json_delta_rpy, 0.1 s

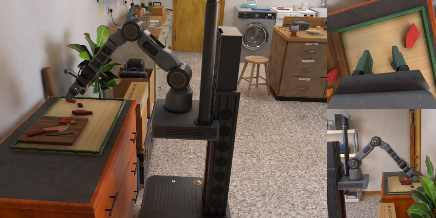R 653 -90 90, 64 -8 -76, -9 -100 3, 49. Base. Camera 47 1514 755, 5 -91 -41, -100 -7 1

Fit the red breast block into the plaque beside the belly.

{"arm": {"position": {"x": 5.4, "y": -15.3, "z": -2.1}, "rotation": {"roll": -0.1, "pitch": -1.3, "yaw": -5.7}}}
